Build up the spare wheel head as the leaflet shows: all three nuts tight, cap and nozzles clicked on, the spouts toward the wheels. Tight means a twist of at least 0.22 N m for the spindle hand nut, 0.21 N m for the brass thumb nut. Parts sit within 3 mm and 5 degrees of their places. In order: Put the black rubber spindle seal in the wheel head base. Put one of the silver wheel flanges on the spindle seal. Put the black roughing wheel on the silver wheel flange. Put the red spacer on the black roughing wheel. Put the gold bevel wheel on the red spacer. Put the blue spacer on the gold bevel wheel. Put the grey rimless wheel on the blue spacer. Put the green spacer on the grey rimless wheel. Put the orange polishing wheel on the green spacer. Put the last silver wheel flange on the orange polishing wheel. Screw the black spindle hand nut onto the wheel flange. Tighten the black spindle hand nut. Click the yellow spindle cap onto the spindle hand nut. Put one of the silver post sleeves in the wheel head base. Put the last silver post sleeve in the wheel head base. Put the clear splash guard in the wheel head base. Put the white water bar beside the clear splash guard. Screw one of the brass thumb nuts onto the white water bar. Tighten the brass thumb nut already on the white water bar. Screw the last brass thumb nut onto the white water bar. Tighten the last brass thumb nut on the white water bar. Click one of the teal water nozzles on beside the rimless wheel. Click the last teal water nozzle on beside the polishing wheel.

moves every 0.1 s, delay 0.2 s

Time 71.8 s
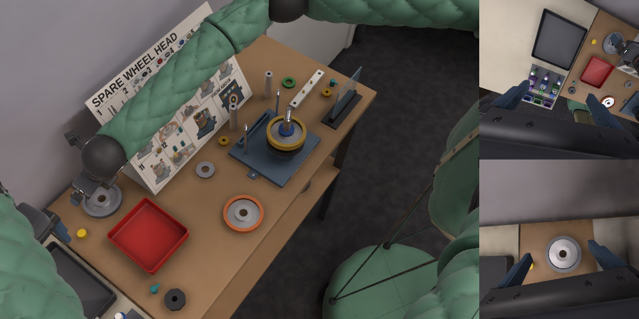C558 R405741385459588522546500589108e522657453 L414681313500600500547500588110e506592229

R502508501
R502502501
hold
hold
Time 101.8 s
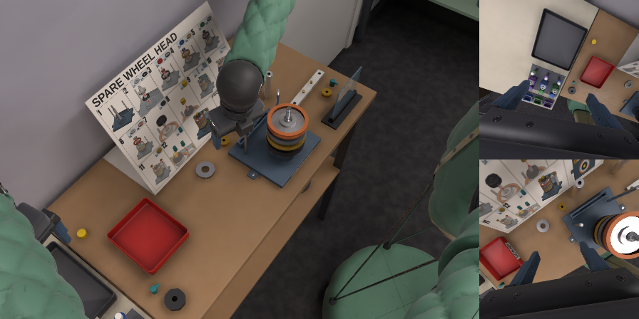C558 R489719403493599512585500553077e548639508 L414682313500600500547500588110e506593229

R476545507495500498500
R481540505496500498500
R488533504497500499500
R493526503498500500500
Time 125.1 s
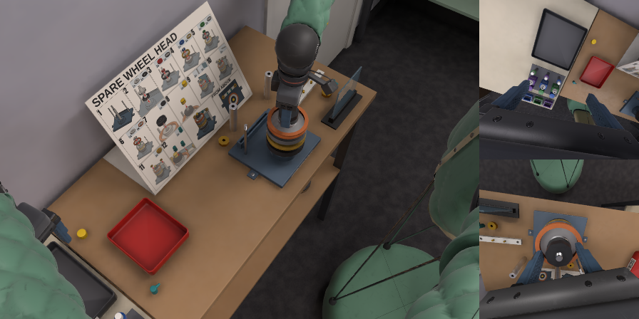C558 R524718421500600500482500402061e575636533 L414681313500600500547500588110e506593229

R502500501500446500500
R502499501500455500500
R502499500500475500500
hold
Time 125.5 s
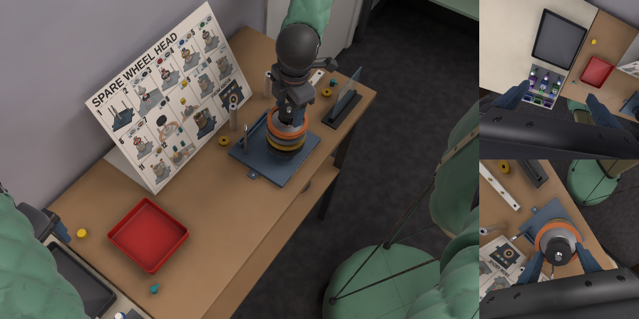C558 R524718421500600500558500418061e575633533 L414681313500600500547500588110e506592230

R501498501500499500500
R501499501
hold
R502499500500500500460
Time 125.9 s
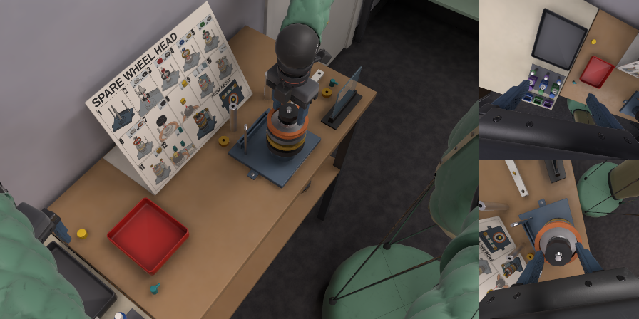C558 R524718421500600500575500434061e575633533 L414681313500600500547500588110e506592230

R502498500500500500460
R501498500500501500460
R501499500500501500460
R502499500500500500490
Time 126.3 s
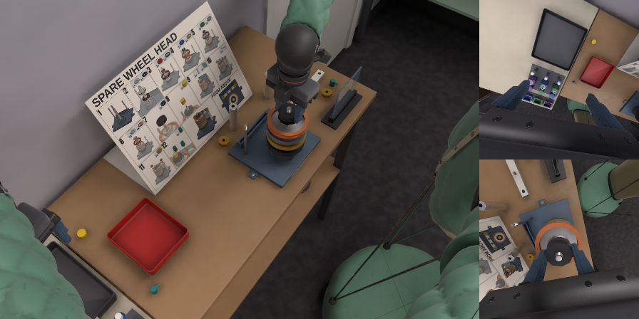C558 R524718421500600500575499433044e575633533 L414681313500600500547500588110e506592229

R502499500500500500490
R502499500500508500490
R502499500500529500500
R502499500500547500500e498504499
R502499500500553500500
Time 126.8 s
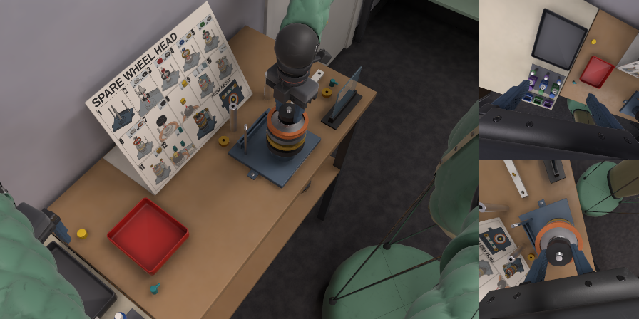C558 R524718421500600500571499430044e575633533 L414682313500600500547500588110e506592229

R502499500500553500500
R502499500500554500500e499507500
R502499500500553500500
R502499500500553500500
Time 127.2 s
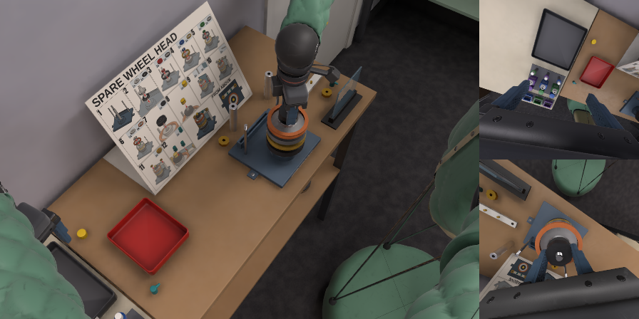C558 R523718421500600499504499400044e575635533 L414681313500600500547500588110e506592229

R502499500500554500500e497506498
R502499500500555500500
R502499500500553500500
R502499500500554500500e498508499
